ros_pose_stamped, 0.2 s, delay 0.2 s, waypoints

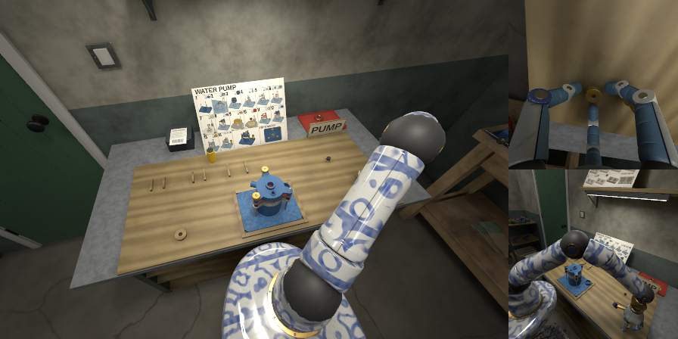R 358 -458 27, 1 -1 -100, 97 -23 1, 41, tips 0 -28 147, 25 15 147, -24 14 147. Base. Camera 14 131 704, 62 -17 -77, -26 -97 0
pose: {position: {x: 0.3580, y: -0.4575, z: 0.0273}, orientation: {x: 0.783, y: 0.622, z: 0.002, w: 0.006}}
gripper: {position: 0.0405}
thumb: {thumb_x: 0.0000, thumb_y: -0.0282, thumb_z: 0.1467}
index: {index_x: 0.0245, index_y: 0.0145, index_z: 0.1470}
middle: {middle_x: -0.0243, middle_y: 0.0141, middle_z: 0.1466}
base: {forward: 0.0000, left: 0.0000, turn_left: 0.000}

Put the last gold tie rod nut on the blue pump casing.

pose: {position: {x: 0.3576, y: -0.4575, z: 0.0279}, orientation: {x: 0.785, y: 0.620, z: -0.004, w: 0.006}}
gripper: {position: 0.0257}
thumb: {thumb_x: 0.0000, thumb_y: -0.0200, thumb_z: 0.1467}
index: {index_x: 0.0168, index_y: 0.0099, index_z: 0.1471}
middle: {middle_x: -0.0182, middle_y: 0.0102, middle_z: 0.1466}
base: {forward: 0.0000, left: -0.0004, turn_left: 0.000}
